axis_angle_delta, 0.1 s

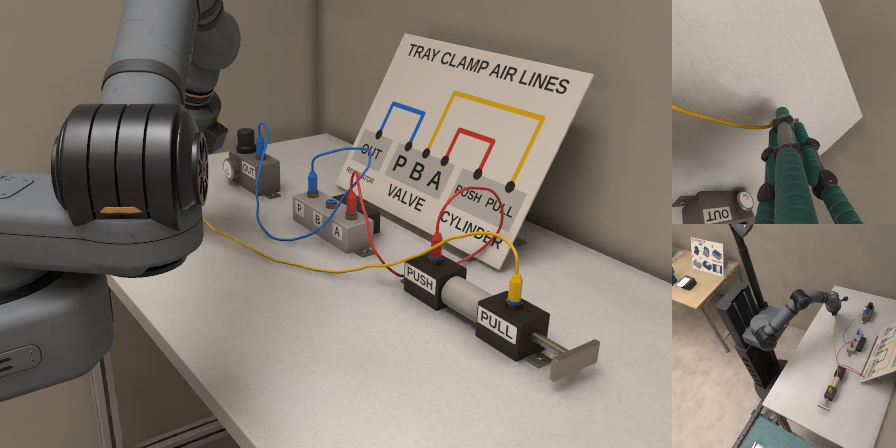R 375 413 905, -14 46 -87, -99 -4 14, 17. Camera -9 -689 1334, 51 77 -39, 84 -55 0

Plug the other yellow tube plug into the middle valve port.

position: 0.7 -1.2 3.1; rotation: -0.50 -0.70 0.51 9.8; gripper: 0.0
